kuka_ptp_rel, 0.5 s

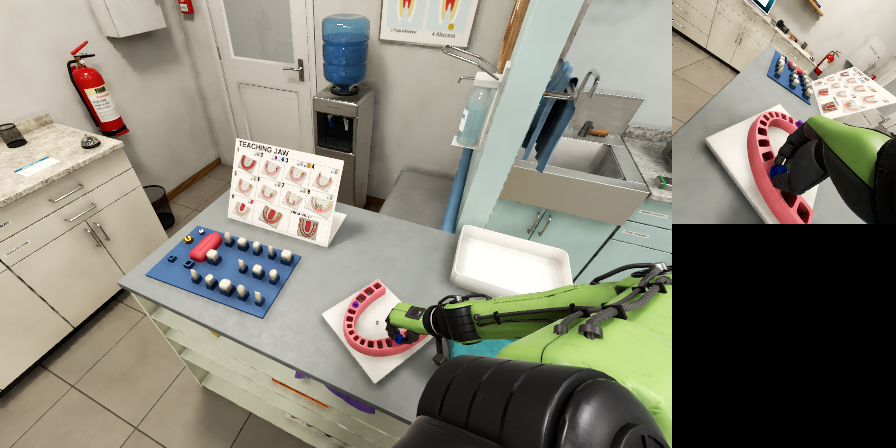R joints -52 70 105 -13 59, 289 -432 60, 4 -9 -100, 98 17 3, 12, tips 15 33 125, 24 60 126, 7 60 126, -10 40 66. Torso joints 899. Base. Head -42 42. Camera 112 -56 781, 55 -50 -67, -67 -74 0

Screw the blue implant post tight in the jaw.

PTP_REL {A1 2.70, A2 -4.58, A3 4.25, A4 -15.92, A5 16.74}
GRIP(0.0)
SET_thumb({thumb_x 1.4, thumb_y 12.6, thumb_z -5.3})
SET_index({index_x -1.5, index_y -4.0, index_z -2.0})
SET_middle({middle_x -0.6, middle_y -4.5, middle_z -3.0})
SET_ring({ring_x 0.0, ring_y 0.1, ring_z -2.6})
